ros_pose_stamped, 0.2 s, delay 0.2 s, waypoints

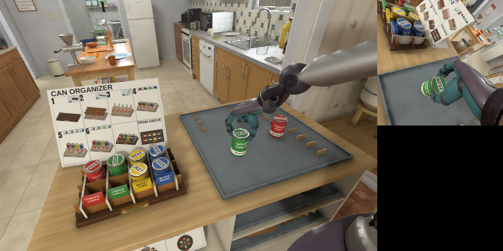R 462 83 141, 0 0 -100, 80 61 0, 48, tips 15 14 124, 23 77 125, 6 77 125, -10 41 57, -21 40 52. Base. Camera 32 382 528, 79 -22 -57, -30 -95 -5
pose: {position: {x: 0.4624, y: 0.0832, z: 0.1413}, orientation: {x: 0.444, y: 0.896, z: 0.001, w: 0.001}}
gripper: {position: 0.0475}
thumb: {thumb_x: 0.0151, thumb_y: 0.0142, thumb_z: 0.1243}
index: {index_x: 0.0235, index_y: 0.0769, index_z: 0.1251}
middle: {middle_x: 0.0060, middle_y: 0.0766, middle_z: 0.1251}
ring: {ring_x: -0.0097, ring_y: 0.0406, ring_z: 0.0574}
little: {little_x: -0.0211, little_y: 0.0399, little_z: 0.0521}
base: {forward: 0.0000, left: 0.0000, turn_left: 0.000}

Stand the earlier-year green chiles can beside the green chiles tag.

pose: {position: {x: 0.4622, y: 0.0873, z: 0.1496}, orientation: {x: 0.444, y: 0.896, z: 0.001, w: 0.000}}
gripper: {position: 0.0334}
thumb: {thumb_x: 0.0154, thumb_y: 0.0292, thumb_z: 0.1223}
index: {index_x: 0.0227, index_y: 0.0696, index_z: 0.1241}
middle: {middle_x: 0.0060, middle_y: 0.0683, middle_z: 0.1232}
ring: {ring_x: -0.0103, ring_y: 0.0432, ring_z: 0.0556}
little: {little_x: -0.0215, little_y: 0.0417, little_z: 0.0505}
base: {forward: -0.0005, left: 0.0006, turn_left: 0.000}
